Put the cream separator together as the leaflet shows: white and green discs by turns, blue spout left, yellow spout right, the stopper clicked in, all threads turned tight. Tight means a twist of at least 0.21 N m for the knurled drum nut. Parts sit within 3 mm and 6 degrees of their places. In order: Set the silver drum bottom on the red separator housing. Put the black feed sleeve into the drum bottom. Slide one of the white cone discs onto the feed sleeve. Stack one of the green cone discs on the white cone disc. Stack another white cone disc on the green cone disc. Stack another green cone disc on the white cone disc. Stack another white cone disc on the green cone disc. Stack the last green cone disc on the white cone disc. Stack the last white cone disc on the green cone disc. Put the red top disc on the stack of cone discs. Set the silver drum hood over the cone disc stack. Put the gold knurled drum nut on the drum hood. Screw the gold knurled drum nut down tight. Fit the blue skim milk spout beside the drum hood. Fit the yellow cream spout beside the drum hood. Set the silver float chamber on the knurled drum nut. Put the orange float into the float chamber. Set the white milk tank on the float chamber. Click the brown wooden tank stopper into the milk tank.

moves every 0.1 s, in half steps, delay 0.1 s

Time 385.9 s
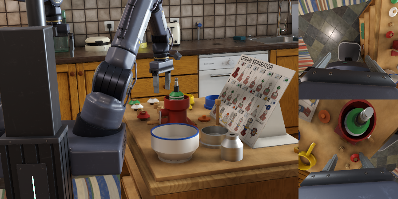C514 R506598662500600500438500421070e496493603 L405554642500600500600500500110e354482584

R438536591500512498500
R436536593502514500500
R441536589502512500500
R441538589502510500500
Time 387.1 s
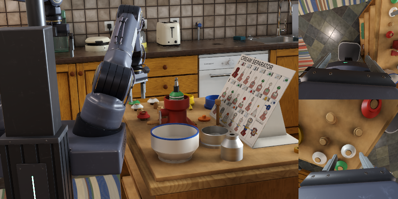C514 R480616700501600500427501432070e480516633 L405554642500600500600500500110e354482584

hold
R502498498
hold
hold
hold
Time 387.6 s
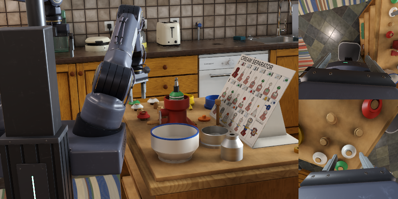C514 R481616700501600500427501432070e480516633 L405554642500600500600500500110e354482584

R498522498500500502500e509516509
R499546496e510528515
R499548496
R498532498
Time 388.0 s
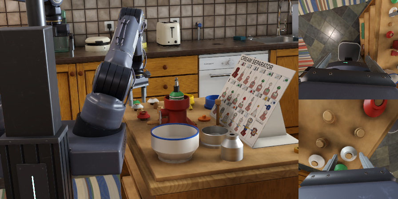C514 R481624700500600500427500432070e481520635 L405554642500600500600500500110e354482584

R498514498
hold
hold
R500498498500500500483
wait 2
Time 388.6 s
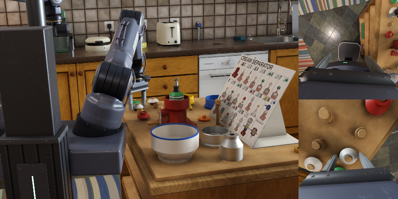C514 R481626700500600500427500432070e481521636 L405554642500600500600500500110e354482584

hold
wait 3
R498498498500500500493
R498498498500500500504
hold
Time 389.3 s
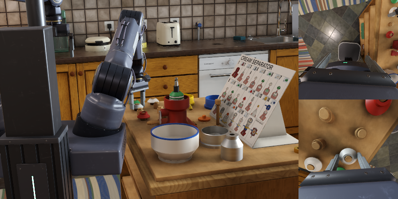C514 R481626700500600500427500432057e481521636 L405554642500600500600500500110e354482584

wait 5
R500474500
R503446494
R521430462
R543428431
